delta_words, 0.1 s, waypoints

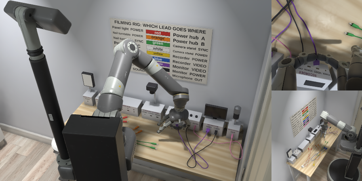R 182 1233 1275, -3 100 9, -100 -4 8, 0, tips 0 -13 158, 30 113 166, 0 9 160, -30 112 167. Base. Camera 1312, -3 59 81, 100 6 0

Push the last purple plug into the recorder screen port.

R right 8 down 14 away 15 cw 10t500503500i500499500m500495497r500502499 B500500500
